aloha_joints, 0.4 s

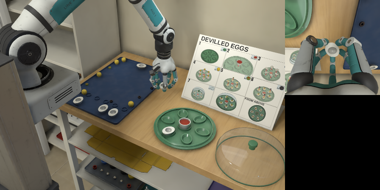R joints 16 54 92 1 33 -54, 606 -157 76, 0 1 -100, 80 60 1, 42, tips 0 -30 147, 25 -8 146, 16 21 147, -17 25 147, -24 -8 147. Torso joints 863. Base. Camera -402 -757 867, 66 47 -58, 56 -83 -4
[0.285, 0.951, 1.605, 0.013, 0.584, -0.939, 0.27, 0.000, -0.030, 0.147, 0.025, -0.008, 0.146, 0.016, 0.021, 0.147, -0.017, 0.025, 0.147, -0.024, -0.008, 0.147, 0.863, 0.000, 0.000, 0.000]

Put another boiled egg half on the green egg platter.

[0.469, 0.936, 1.641, 0.010, 0.562, -1.326, 0.17, 0.000, -0.026, 0.145, 0.021, -0.007, 0.145, 0.011, 0.015, 0.144, -0.014, 0.022, 0.146, -0.019, -0.007, 0.145, 0.863, 0.000, 0.000, 0.000]
